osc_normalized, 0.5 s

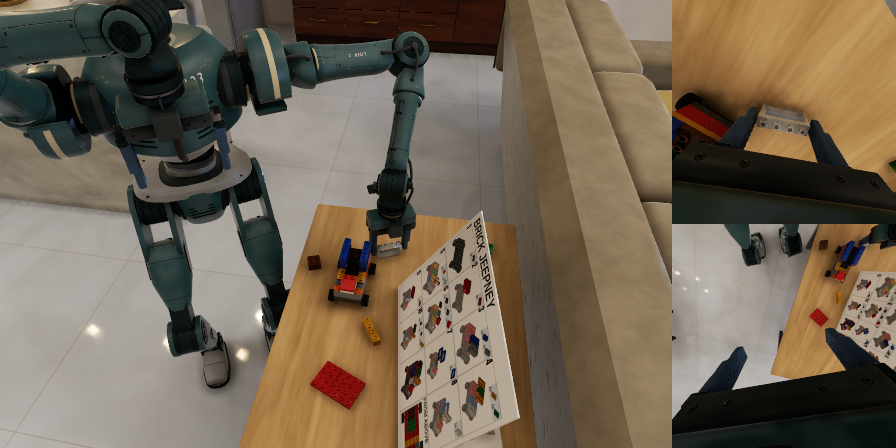R 416 15 505, 0 0 -100, 0 100 0, 110. L 270 425 33, 0 0 -100, 9 100 0, 71. Base. Camera 1013 58 929, -68 21 -70, 32 95 -3

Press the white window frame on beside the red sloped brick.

[0.000, 0.000, 0.000, 0.000, 0.000, 0.000, -1.00, 0.002, -0.002, -0.013, 0.000, 0.000, 0.000, 0.44, 0.000, 0.000, 0.000]
